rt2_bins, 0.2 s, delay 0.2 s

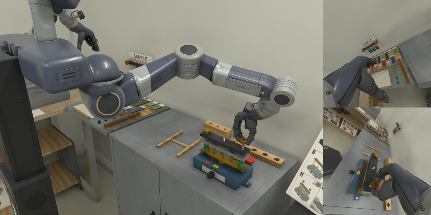R 486 -424 1079, 0 0 -100, 24 97 0, 22, tips 15 27 124, 24 64 126, 6 64 125, -10 43 56, -22 41 51. L 323 330 1303, 0 -1 -100, -97 -26 0, 96, tips 15 12 123, 21 -106 124, 4 -106 125, -13 -107 122, -28 -104 102. Base. Camera -254 -840 1555, 60 69 -40, 74 -67 -2

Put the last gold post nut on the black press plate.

0 128 128 124 128 128 128 238 128 128 128 128 128 128 128 128 128 128 128 128 128 128 128 128 128 128 128 128 128 0 128 128 128 128 128 128 128 128 128 128 128 128 128 128 128 128 128 128
